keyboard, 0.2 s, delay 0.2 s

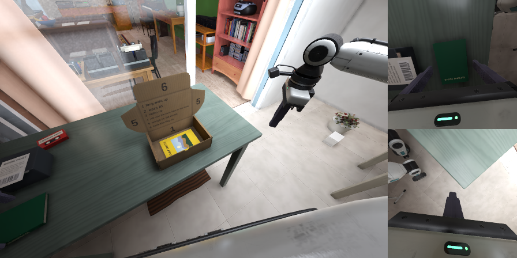R 314 368 354, 0 100 0, 39 0 92, 0. L -552 453 46, 0 100 0, 56 0 -83, 128. Base. Head -12 49. Camera 1300, 0 75 66, 100 0 0

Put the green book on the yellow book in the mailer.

L> f11
